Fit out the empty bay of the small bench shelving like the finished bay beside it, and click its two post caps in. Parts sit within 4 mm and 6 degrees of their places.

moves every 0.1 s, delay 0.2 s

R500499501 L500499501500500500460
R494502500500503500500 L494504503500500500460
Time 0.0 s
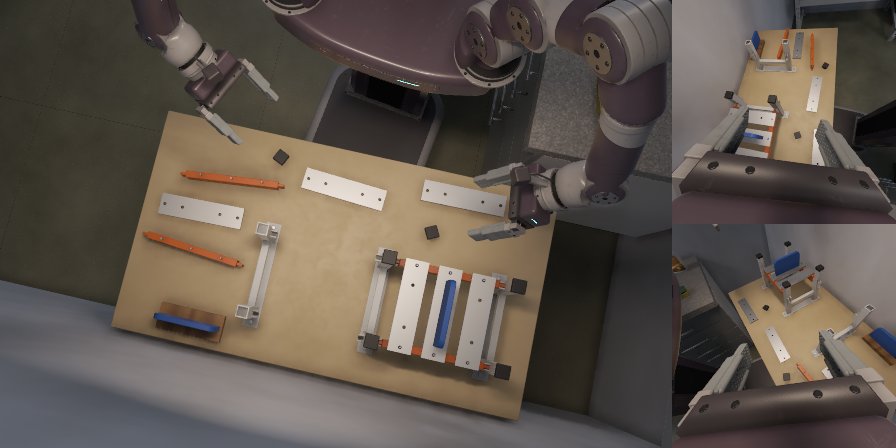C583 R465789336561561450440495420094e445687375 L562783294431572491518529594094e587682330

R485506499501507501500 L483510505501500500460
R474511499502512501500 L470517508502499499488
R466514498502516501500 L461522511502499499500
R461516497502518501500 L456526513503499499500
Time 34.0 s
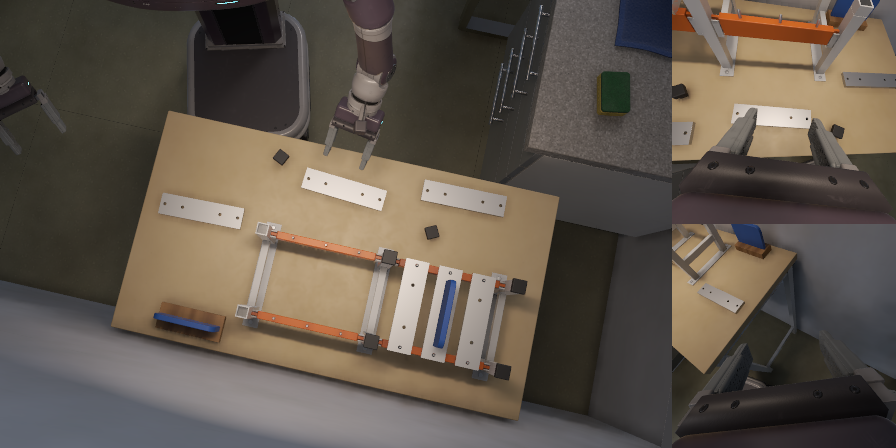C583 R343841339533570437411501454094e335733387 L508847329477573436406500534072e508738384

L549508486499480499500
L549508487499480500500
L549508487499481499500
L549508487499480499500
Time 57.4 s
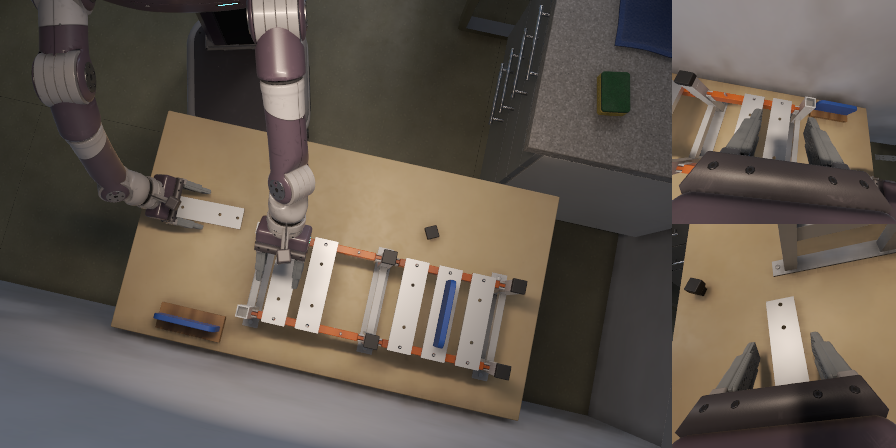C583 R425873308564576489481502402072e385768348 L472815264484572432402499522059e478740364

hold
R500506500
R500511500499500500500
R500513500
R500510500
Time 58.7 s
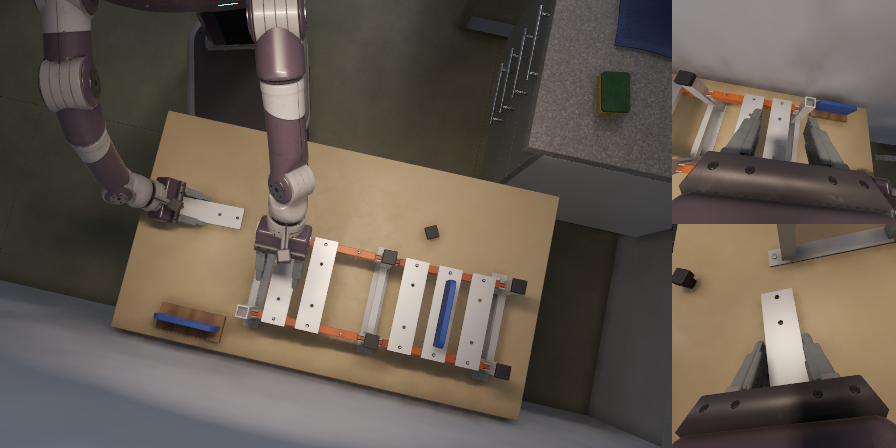C583 R425878307564576489481501402049e385774348 L472815264484572432402499522059e478740364

R500487501500500500490
R500476501
R500473501
R500475501
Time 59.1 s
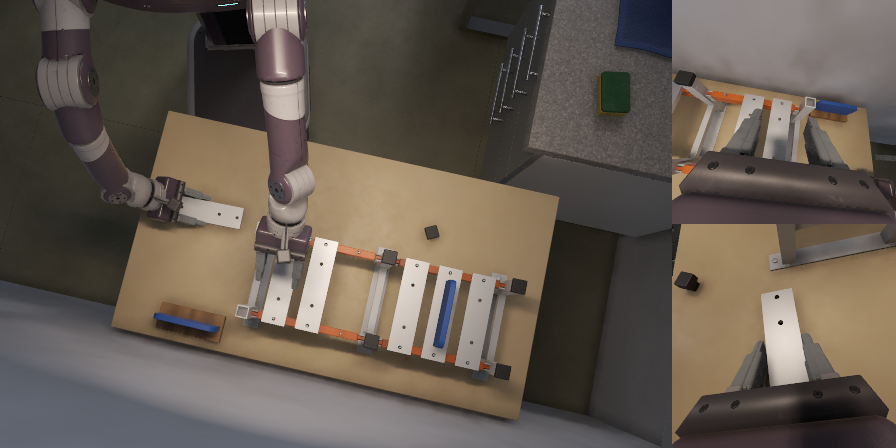C583 R425875307563576489481501402049e385772348 L472815263484572432402499522059e478740364

R500485501
R500494501
hold
hold
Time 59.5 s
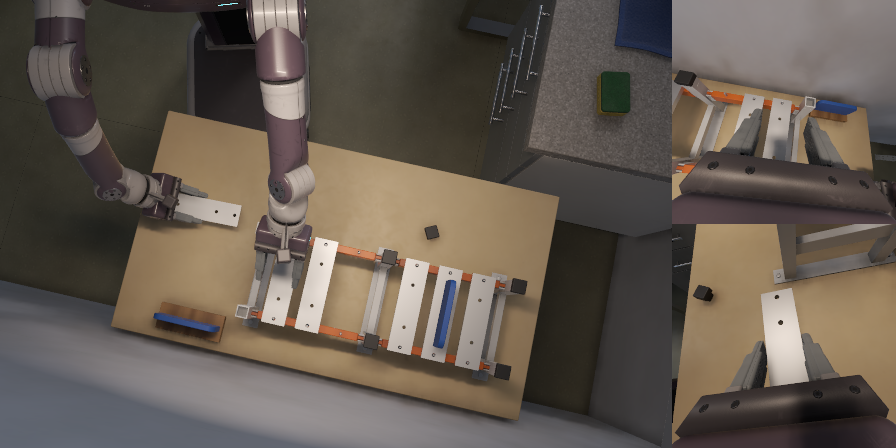C583 R425867308563577489481501402049e384763349 L472815264484572432402499522059e478740364

R499492504499504500500
R499484506499509500500
R499476509500513500500
R499472511501515500500
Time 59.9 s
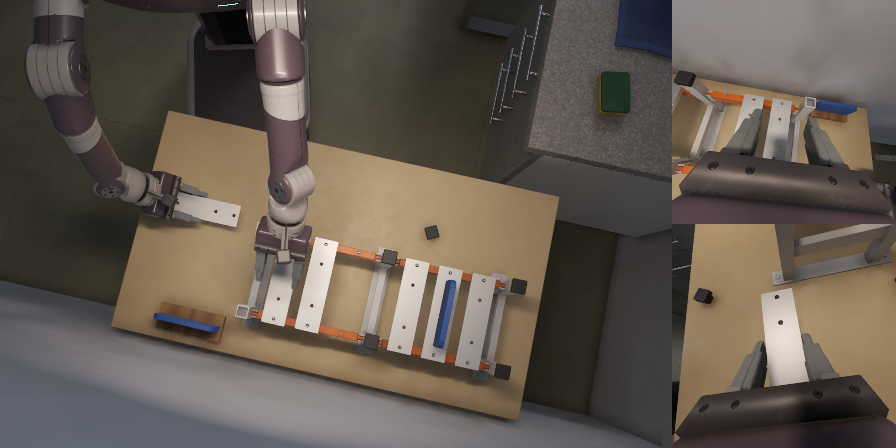C583 R425865308563576485477500403049e385762350 L472815263484572432402499522059e478740364

R498469512500517500500
R498469512500517500500
R498470512500517500500
R497469512501518500500
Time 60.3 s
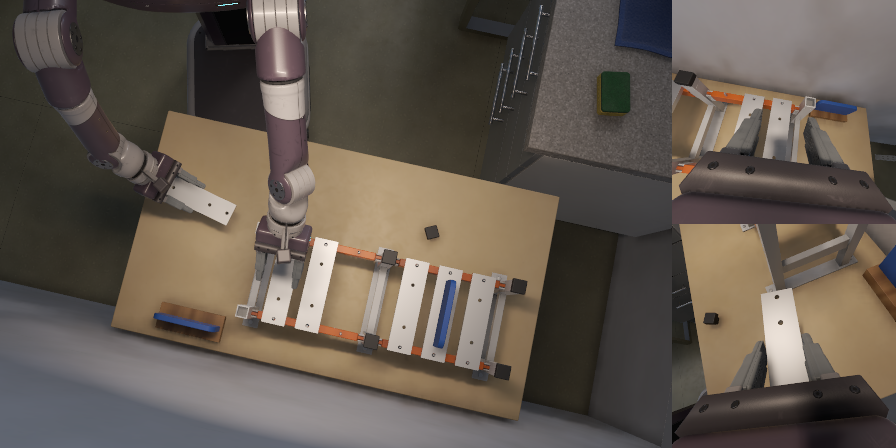C583 R424853312558576471454500411049e386748357 L472815264484572432402499522059e478740364

R497469513501518499500
R498469513500517499500
R498471512500517500500
R498472511500516500500
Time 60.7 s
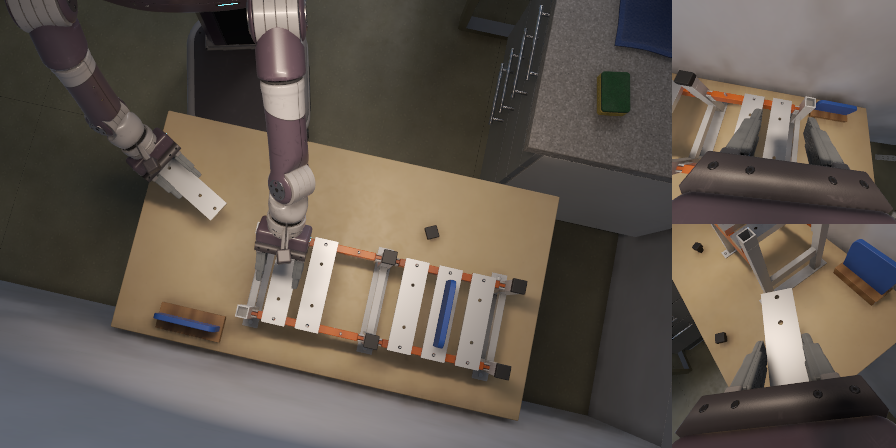C583 R422840317548576457432501427049e389734368 L472815264484572432403499522059e478740364

R498477509500513500500
R499484507500509500500
R500491503
R500496501500501500500
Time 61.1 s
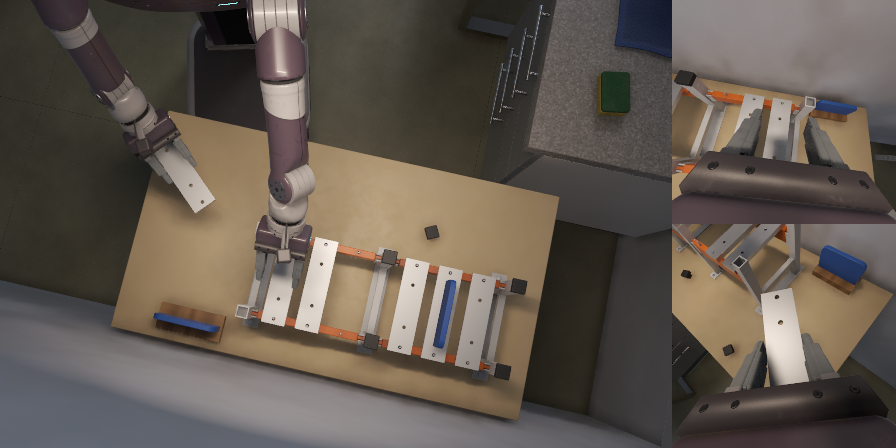C583 R421830321537576447418501443049e391724380 L472815264484572432402499522059e478740364

hold
hold
R499499502 B500501500
B501508500
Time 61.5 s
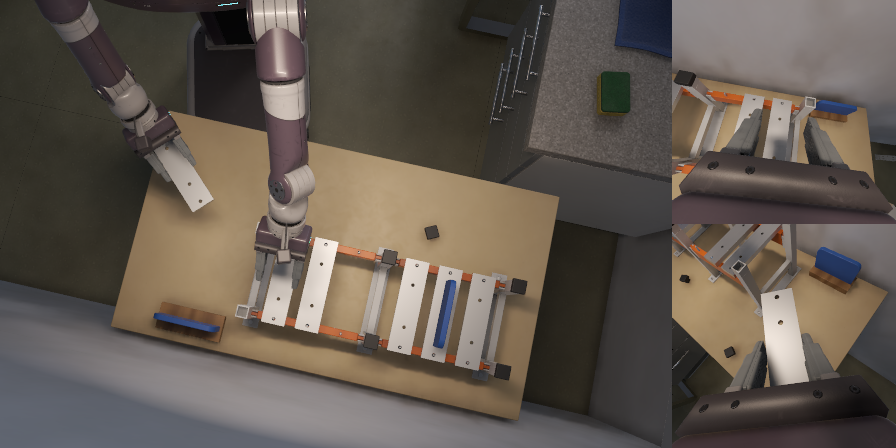C583 R421828321536577447417501445049e392722382 L472815263484572432402499522059e478740364

R500499501 B503520500
B505534500
B507546500
B509554500
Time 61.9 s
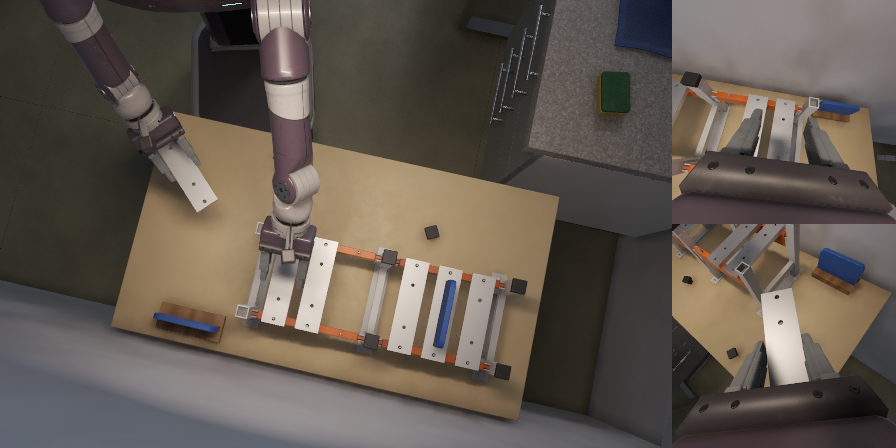C583 R425828321537576447417501445049e395722382 L476814263485572432402500522059e482740364

B510559500
B509560500
B508555500
B507547500
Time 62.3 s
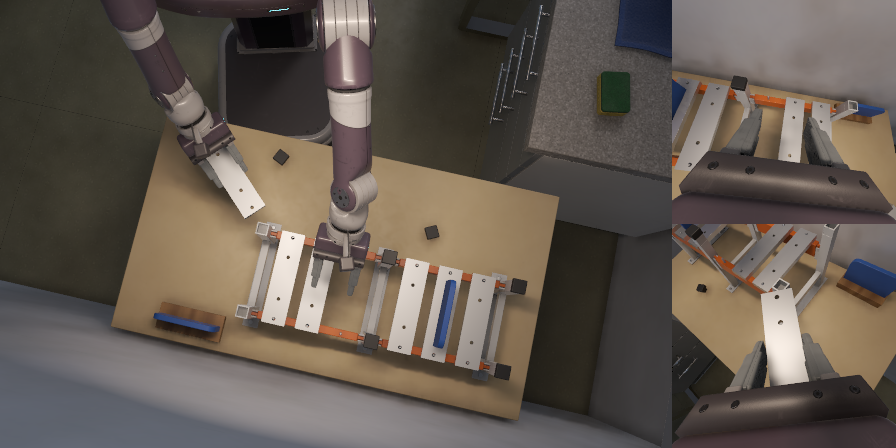C583 R451829318536577447417501444049e418722379 L502815260484572432402499522059e504740361

B506537500
B504524500
B502511501
B506506501
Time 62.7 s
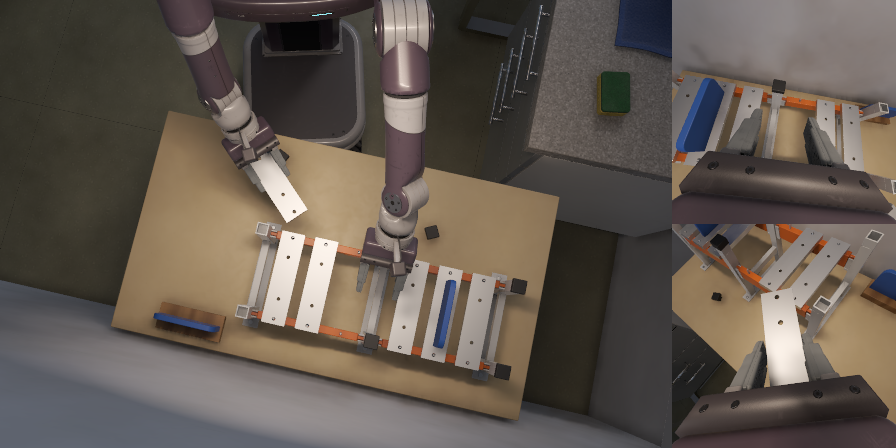C583 R471828316536577447417500445049e439722377 L522815258484572432403499522059e525740359

B514510500
B524519499
B533528500
B541534500
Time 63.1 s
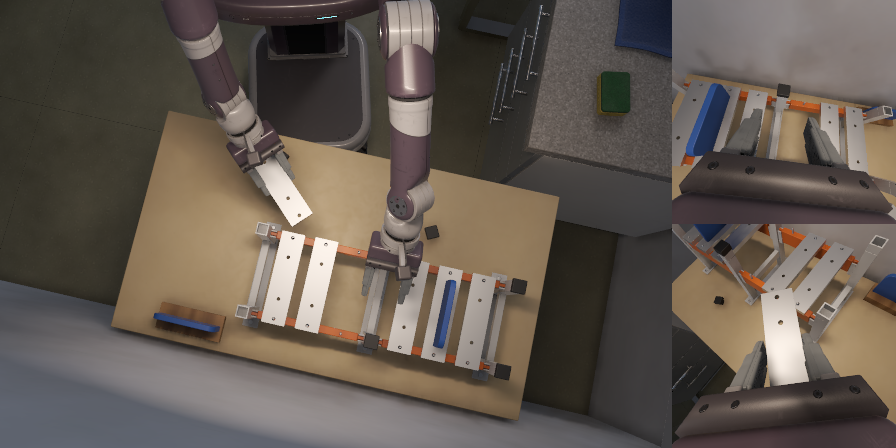C583 R473828313537576446417501444049e443722374 L524814255485571432402500522059e530740356

B547538500
B548539500
B548540500
B546538500
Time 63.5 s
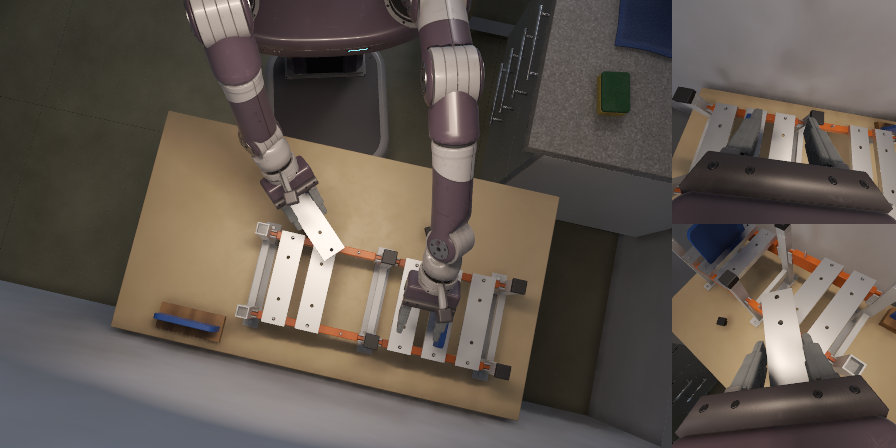C583 R491829294536577447417501444049e458722357 L542815236484572432402499522059e544740339

B542534500
B535528500
B527522500
B517514500
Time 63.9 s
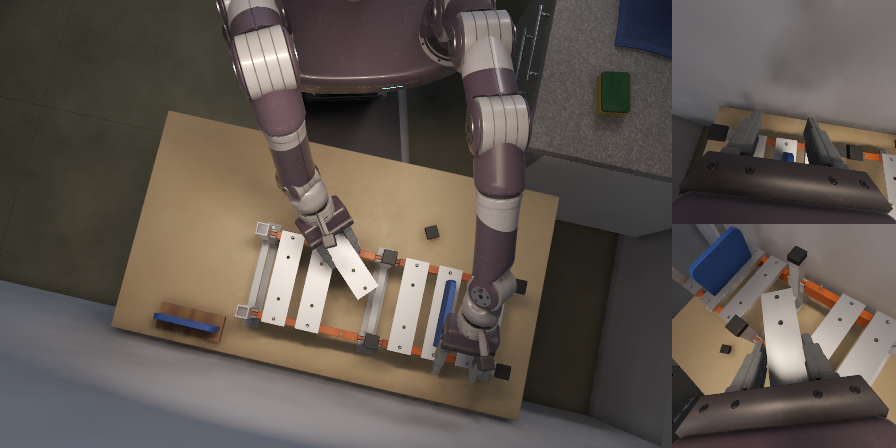C583 R507829275536577447417501444049e475722338 L558815218484572432402499522059e561740321

B508506500
hold
hold
hold
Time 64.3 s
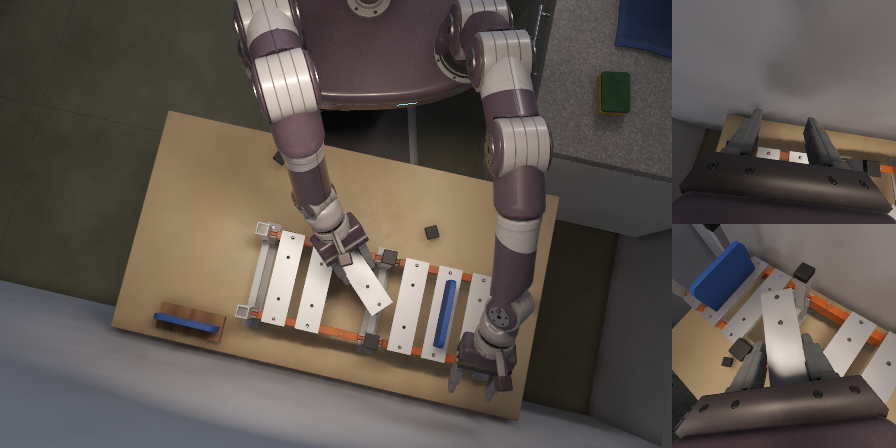C583 R512829269536577447417501444049e482722331 L563815212484572432402499522059e568739313

hold
hold
hold
hold
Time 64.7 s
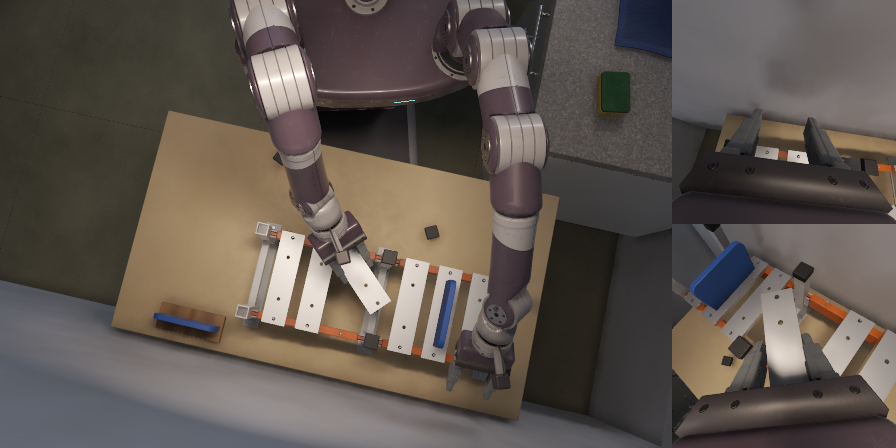C583 R512829270536576447417501444049e482722330 L563815212484572432402499522059e568740313

hold
hold
hold
Re499503504 Le500500499
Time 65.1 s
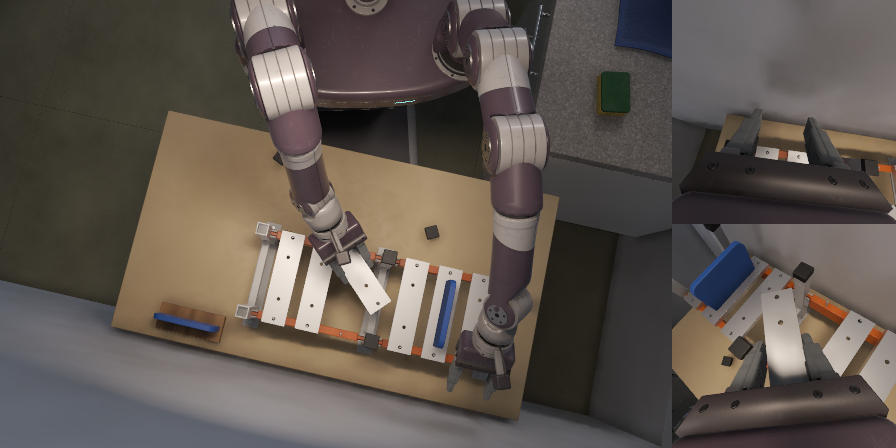C583 R512828270536576447417501444049e482722330 L563815212484572432402499522059e568740313

hold
hold
hold
hold
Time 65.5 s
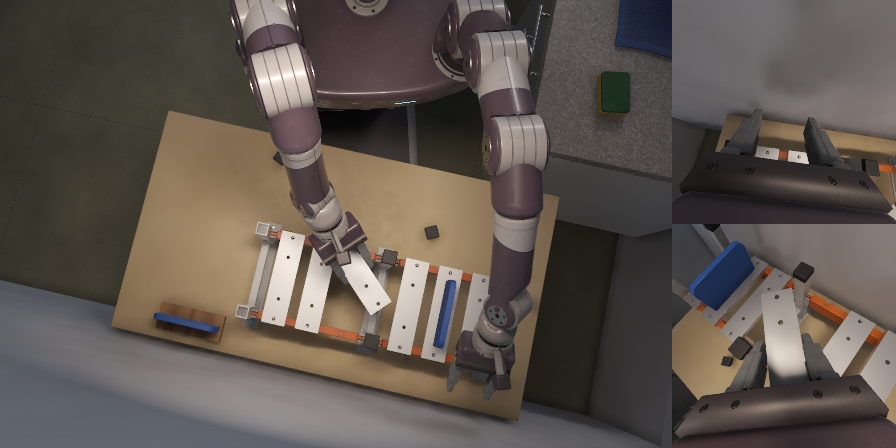C583 R512829270536576447417501444049e482723332 L563815212484572432402499522059e568740312

hold
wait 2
R499495498500505500500
R498492495500510500500
R498490493499514500500
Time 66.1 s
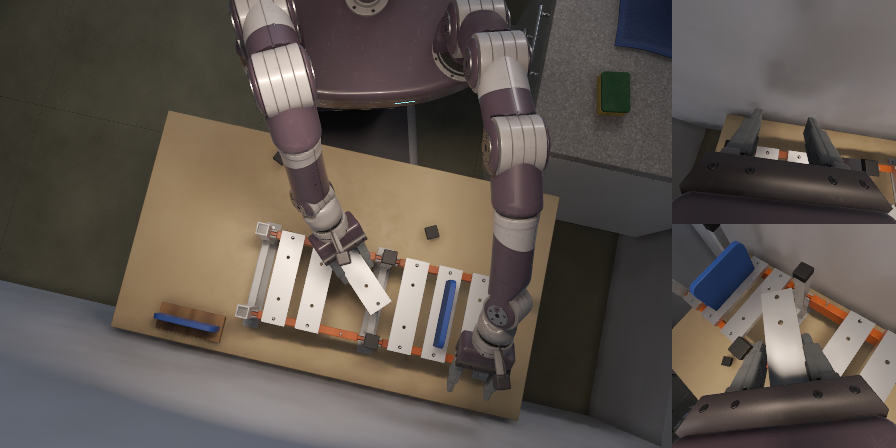C583 R512829270536576447417501444049e482723332 L563815212484572432402499522059e568740312

R497489491499517500500
R497491491500519500500
R495492492499522501500e495540539 Le500501499
R493492490498524502500
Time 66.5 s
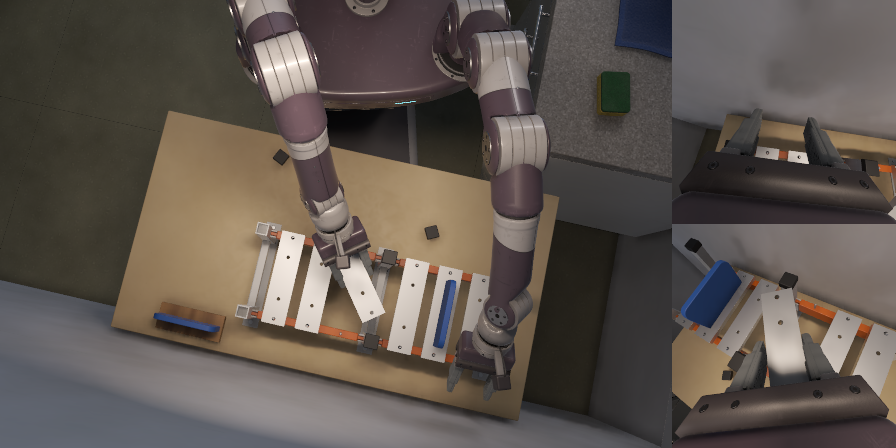C583 R511825266526576441408501460049e482725339 L563815212484572432402499522059e568740312

R493493482496527501500e512507493
R496500483497525500500e514508487
R498505489499520500500e514506485
R497521494500518500500
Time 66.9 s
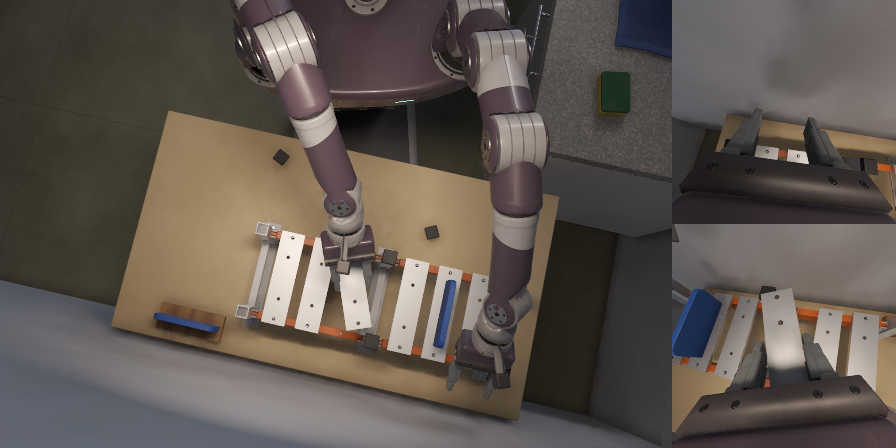C583 R509824262507577436401500490049e483735347 L563815212484572432402499522059e568740312

R497535495499516500500
R498536498499510500500
R499529500
R499516502
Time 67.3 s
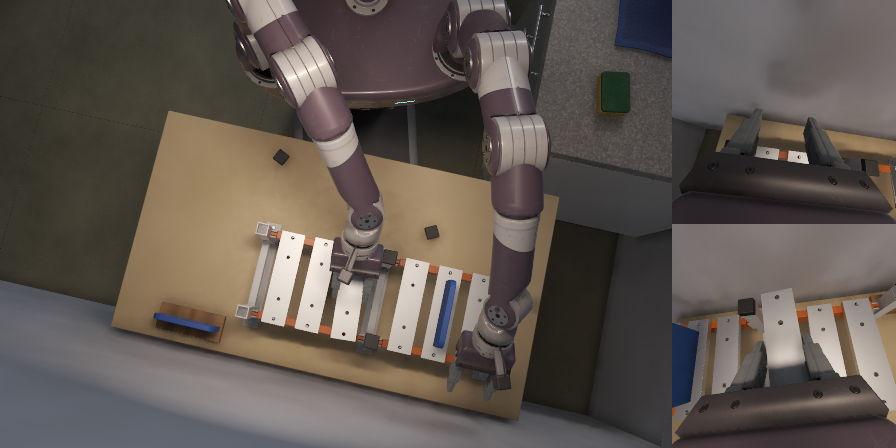C583 R508832257489576436402500518049e489742340 L563815212484572432402499522059e568739312

R499506503501500499500
hold
R499499502500500500500
hold
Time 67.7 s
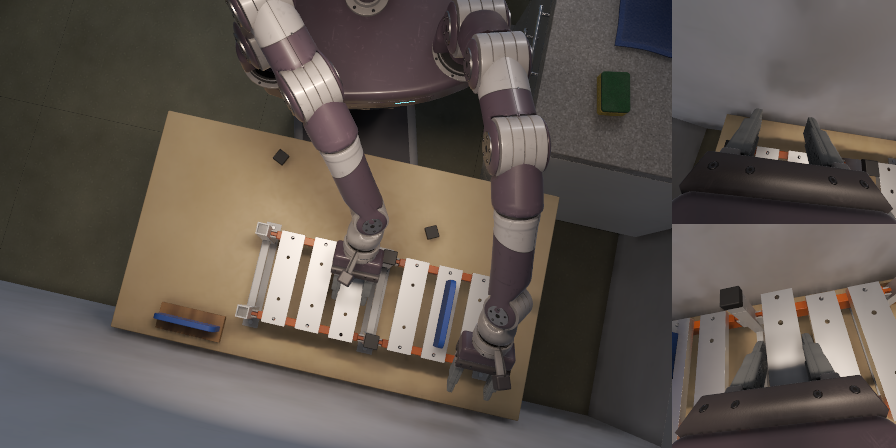C583 R508840257487576437402501521049e491748338 L563815212484572432402499522059e568739312

hold
R500503501501501500500
R500505500501501499500
R500504500
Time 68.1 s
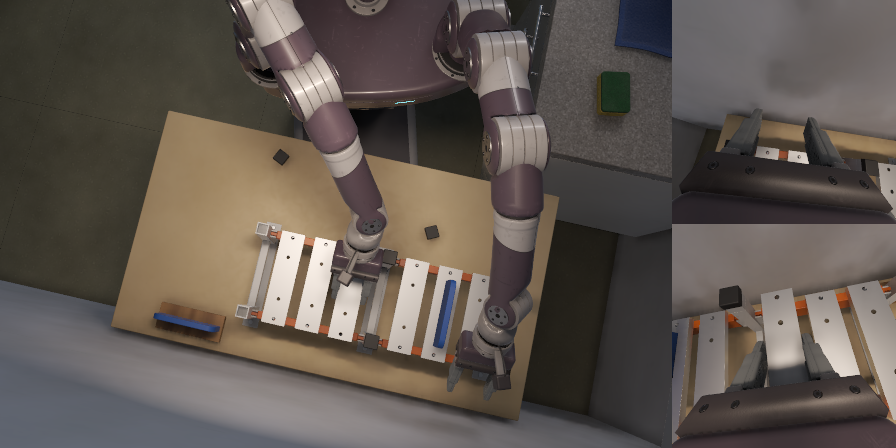C583 R508840257487576437402500521049e491748338 L563815212484572432402499522059e568739312

R499503501
R499502502
R500503502
R500505501
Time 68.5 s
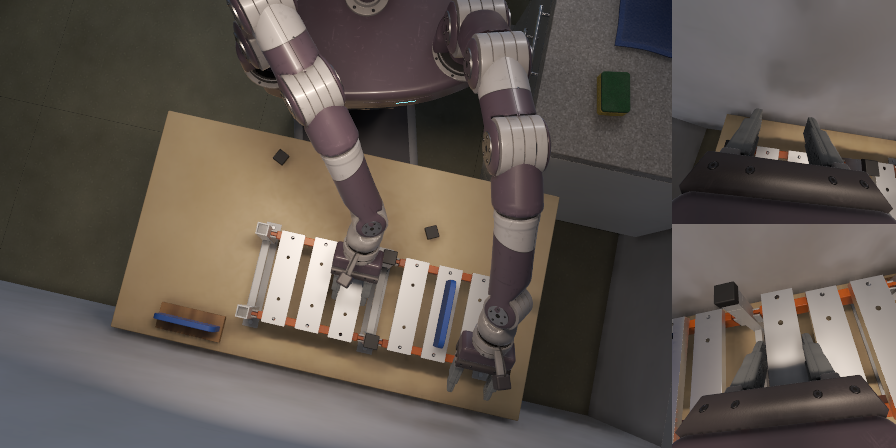C583 R508842257487577438402501522049e491750337 L563815212484572432402499522059e568739312

R499506501
R499506501
R500504501
R500501501
